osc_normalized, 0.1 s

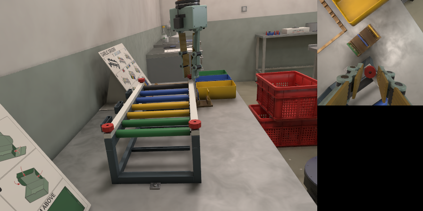R 895 321 169, 0 0 -100, -71 71 0, 35. Base. Camera 903 1300 372, 13 -94 -32, -99 -10 -9

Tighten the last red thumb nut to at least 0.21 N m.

[0.000, 0.000, 0.000, 0.000, 0.000, 0.243, 0.60, 0.000, 0.000, 0.000]
